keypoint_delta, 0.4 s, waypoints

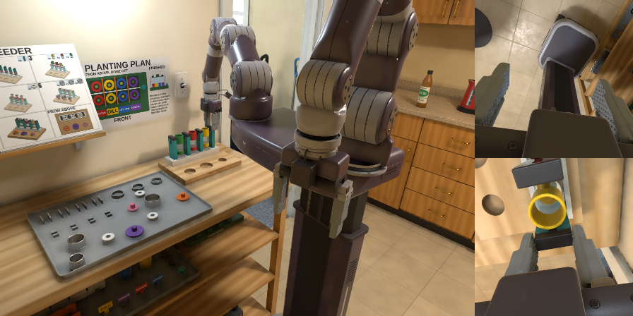R -106 504 1416, 0 100 1, -67 -1 74, 41. L 127 323 465, 0 100 0, -79 0 61, 94. Base. Camera 1538, 1 42 91, 100 -3 0

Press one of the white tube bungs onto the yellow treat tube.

R485473478511500492491500504 L500500501 B500500500
